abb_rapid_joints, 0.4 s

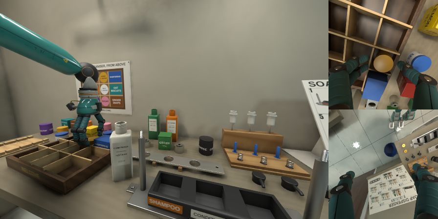R joints 136 69 -92 67 118 -115 -61, 476 -305 427, 0 1 -100, 0 100 1, 126, tips 0 -75 146, 12 74 147, -12 74 147. L joints 78 116 -89 112 -78 64 45, 308 526 58, 0 0 -100, 82 57 0, 65, tips 0 41 145, 12 -41 146, -12 -41 146. Torso joints 470. Base. Head 40 8. Camera 178 60 220, 76 64 -14, 64 -77 0
T_ROB_R: MoveAbsJ [136.3,69.4,-91.7,66.9,118.2,-114.8,-60.6], vmax, fine, tool0;
T_ROB_R: g_MoveTo 126.1;
T_ROB_R: Set_thumb [0.0,-74.9,145.6];
T_ROB_R: Set_index [11.5,73.6,146.7];
T_ROB_R: Set_middle [-11.5,73.6,146.7];
T_ROB_L: MoveAbsJ [77.5,116.3,-89.4,112.4,-77.7,63.7,45.4], vmax, fine, tool0;
T_ROB_L: g_MoveTo 64.9;
T_ROB_L: Set_thumb [0.0,40.9,145.4];
T_ROB_L: Set_index [11.5,-41.0,146.4];
T_ROB_L: Set_middle [-11.5,-41.2,146.3];
Set_torso [469.7];
Set_base [0.0,0.0,0.0];
Set_head [40.1,8.1];

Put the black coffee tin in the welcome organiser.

T_ROB_L: MoveAbsJ [78.7,117.2,-87.0,112.7,-76.6,67.0,45.7], vmax, fine, tool0;
T_ROB_L: g_MoveTo 64.3;
T_ROB_L: Set_thumb [0.0,41.7,145.3];
T_ROB_L: Set_index [11.5,-40.2,146.4];
T_ROB_L: Set_middle [-11.5,-40.1,146.3];
